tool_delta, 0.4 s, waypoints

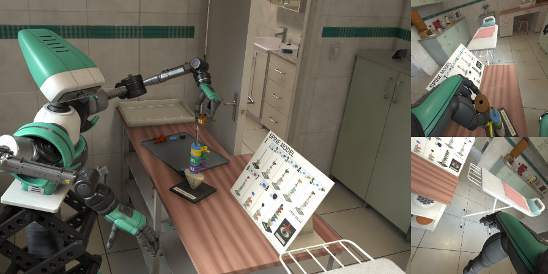R -139 731 889, 0 100 0, 100 0 2, 96, tips 15 -12 123, 21 106 124, 4 106 125, -13 107 122, -28 104 102. L 36 625 1555, -24 93 -29, -78 0 63, 25, tips 15 -19 124, 15 -74 125, 7 -45 63, -10 -43 56, -22 -42 51. Base. Camera 958, 3 41 91, 100 -7 0

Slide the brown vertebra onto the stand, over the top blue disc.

R500500500 L510503504499500500485t501482496i502518496m500500500r501501500l501501501 B500500500
